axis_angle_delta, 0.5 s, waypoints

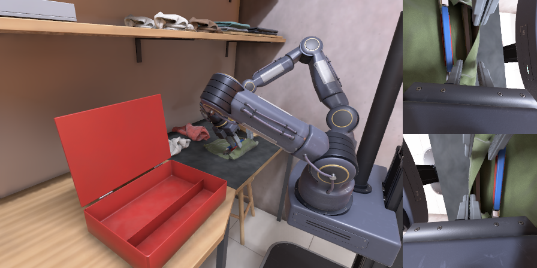R 400 -89 71, -23 16 -96, 97 -8 -24, 2. L 430 -3 52, -38 -40 -83, -92 26 30, 30. Base. Camera 57 845 471, 51 -77 -38, -83 -56 2

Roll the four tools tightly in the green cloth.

right position: 0.0 0.0 0.0; rotation: -0.18 0.61 -0.77 0.3; gripper: 0.1
left position: -1.3 -0.9 -0.8; gripper: 2.9
base: 0.0 0.0 0.0
